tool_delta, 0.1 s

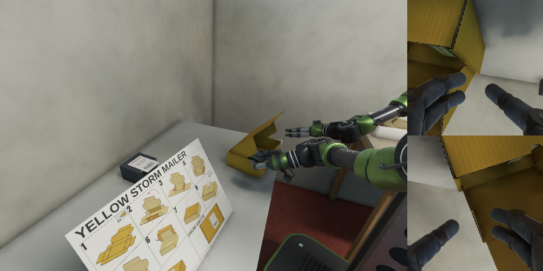R 425 437 841, -87 27 41, -48 -25 -84, 36, tips 0 -27 146, 12 25 147, -12 26 147. L 216 459 636, -47 49 74, -79 15 -60, 22, tips 0 20 146, 12 -19 147, -12 -18 146. Base. Camera 582, 0 48 88, 100 0 0

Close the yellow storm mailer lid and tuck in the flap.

R486513482502496518501t500500500i500500500m500499500 L486522506507516497501t500500500i500500500m500501500 B500500500
